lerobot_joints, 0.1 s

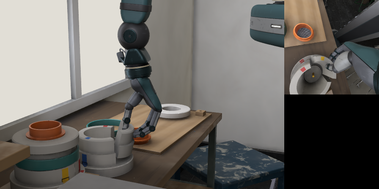R joints 17 53 121 13 160, 417 -114 95, 50 6 -86, -87 -2 -50, 12, tips 15 32 124, 21 61 124, 4 59 125. Torso joints 785. Base. Camera 471 835 404, -8 -97 -22, -100 8 0
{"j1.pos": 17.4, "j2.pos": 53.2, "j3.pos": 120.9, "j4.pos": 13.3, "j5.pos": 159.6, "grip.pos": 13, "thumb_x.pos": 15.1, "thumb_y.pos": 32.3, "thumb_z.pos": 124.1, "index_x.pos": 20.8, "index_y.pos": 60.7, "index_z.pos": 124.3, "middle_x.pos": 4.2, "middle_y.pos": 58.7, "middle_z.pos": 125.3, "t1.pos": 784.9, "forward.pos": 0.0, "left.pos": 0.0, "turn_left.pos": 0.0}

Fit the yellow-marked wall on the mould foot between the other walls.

{"j1.pos": 17.4, "j2.pos": 54.6, "j3.pos": 120.1, "j4.pos": 12.4, "j5.pos": 159.6, "grip.pos": 0, "thumb_x.pos": 14.7, "thumb_y.pos": 43.8, "thumb_z.pos": 120.8, "index_x.pos": 20.5, "index_y.pos": 54.4, "index_z.pos": 122.3, "middle_x.pos": 4.6, "middle_y.pos": 51.2, "middle_z.pos": 122.1, "t1.pos": 785.0, "forward.pos": 0.0, "left.pos": 0.0, "turn_left.pos": 0.0}
